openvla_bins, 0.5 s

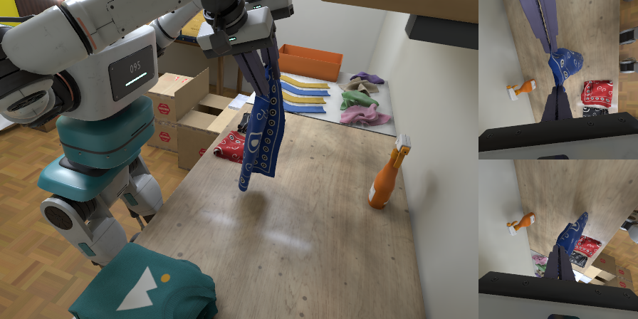R 47 -153 654, 37 48 79, -91 3 41, 3. L 83 -205 740, 24 85 47, -91 4 41, 2. Base. Camera 1466, 9 -81 -58

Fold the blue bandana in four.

127 137 133 129 130 125 5 128 136 134 127 129 127 3 128 128 128
